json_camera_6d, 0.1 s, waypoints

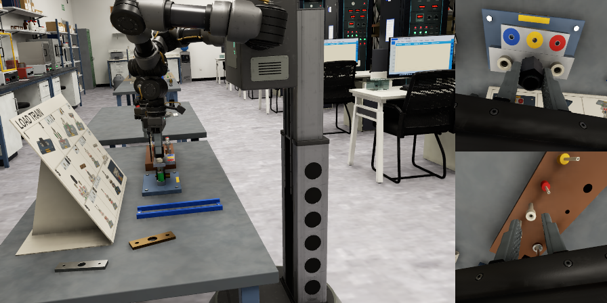R -331 -73 1791, 4 97 25, 58 -23 78, 30. L -237 -9 1455, 3 96 26, 4 26 -97, 30. Base. Camera 1242, -5 -97 -25
{"right": {"position": [-0.331, -0.073, 1.791], "rotation": [-0.816, -0.111, 0.567, 0.576, -0.232, 0.784], "gripper": 0.030}, "left": {"position": [-0.237, -0.009, 1.455], "rotation": [0.999, -0.042, 0.029, 0.039, 0.259, -0.965], "gripper": 0.030}, "base": [0.000, 0.000, 0.000]}

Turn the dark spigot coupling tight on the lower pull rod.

{"right": {"position": [-0.330, -0.073, 1.790], "rotation": [-0.816, -0.111, 0.567, 0.576, -0.232, 0.784], "gripper": 0.030}, "left": {"position": [-0.237, -0.009, 1.454], "rotation": [0.999, -0.037, 0.029, 0.038, 0.255, -0.966], "gripper": 0.042}, "base": [0.000, 0.000, -0.001]}
